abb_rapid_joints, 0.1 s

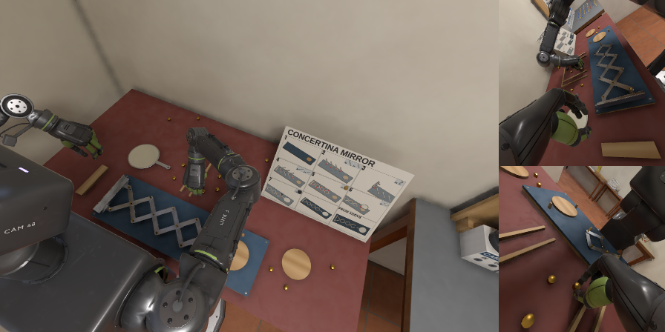R joints 78 0 -102 60 112 -102 -136, 397 -2 16, -3 -1 -100, -95 -31 3, 1, tips 15 35 125, 16 59 126, 7 44 69, -10 40 61, -21 40 55. L joints 87 104 -89 122 121 -66 -59, 294 359 160, 1 0 -100, -35 94 -1, 22, tips 15 -29 124, 24 -65 125, 6 -66 125, -10 -40 66, -22 -39 60. Torso joints 453. Base. Camera 77 -300 838, 52 18 -84, 41 -91 6
T_ROB_R: MoveAbsJ [77.9,-0.5,-101.7,60.5,111.6,-102.0,-136.2], vmax, fine, tool0;
T_ROB_R: g_MoveTo 1.4;
T_ROB_R: Set_thumb [15.1,34.9,124.8];
T_ROB_R: Set_index [15.6,59.0,126.1];
T_ROB_R: Set_middle [6.5,43.5,68.9];
T_ROB_R: Set_ring [-9.7,40.1,61.1];
T_ROB_R: Set_little [-21.4,39.8,54.7];
T_ROB_L: MoveAbsJ [87.3,103.6,-88.9,121.6,120.8,-66.4,-58.9], vmax, fine, tool0;
T_ROB_L: g_MoveTo 21.5;
T_ROB_L: Set_thumb [15.4,-28.6,124.5];
T_ROB_L: Set_index [24.1,-64.8,125.2];
T_ROB_L: Set_middle [6.0,-65.5,124.9];
T_ROB_L: Set_ring [-10.2,-40.1,66.1];
T_ROB_L: Set_little [-21.5,-38.6,59.7];
Set_torso [453.0];
Set_base [0.0,0.0,0.0];

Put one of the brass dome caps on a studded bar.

T_ROB_R: MoveAbsJ [78.3,-0.4,-101.4,60.7,111.8,-102.4,-135.9], vmax, fine, tool0;
T_ROB_R: g_MoveTo 0.0;
T_ROB_R: Set_thumb [15.3,40.8,123.4];
T_ROB_R: Set_index [16.5,53.2,124.7];
T_ROB_R: Set_middle [6.5,43.5,67.5];
T_ROB_R: Set_ring [-9.8,41.0,60.5];
T_ROB_R: Set_little [-21.1,40.6,54.1];
T_ROB_L: g_MoveTo 21.6;
T_ROB_L: Set_thumb [15.5,-28.2,124.3];
T_ROB_L: Set_index [24.1,-64.9,125.1];
T_ROB_L: Set_middle [6.0,-65.9,124.7];
T_ROB_L: Set_ring [-10.3,-40.0,66.0];
T_ROB_L: Set_little [-21.3,-38.6,59.8];
